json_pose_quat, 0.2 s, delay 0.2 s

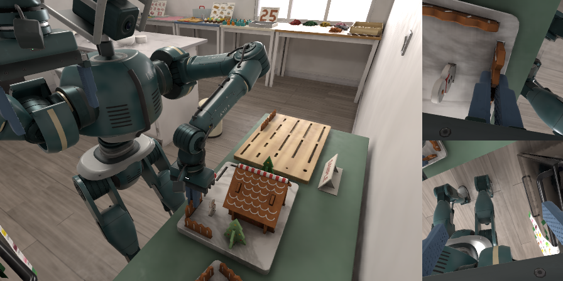R 270 -239 393, 0 0 -100, 0 -100 0, 110. L 359 -28 56, 0 -1 -100, -98 -18 0, 6. Base. Camera 700 -355 573, -54 64 -55, 77 64 -1
{"right": {"position": [0.270, -0.239, 0.393], "rotation": [0.001, -1.000, 0.000, 0.000], "gripper": 0.110}, "left": {"position": [0.359, -0.028, 0.056], "rotation": [0.005, 0.769, -0.639, 0.005], "gripper": 0.006}, "base": [0.000, 0.000, 0.000]}

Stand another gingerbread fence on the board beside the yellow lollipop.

{"left": {"position": [0.359, -0.028, 0.045], "gripper": 0.000}}
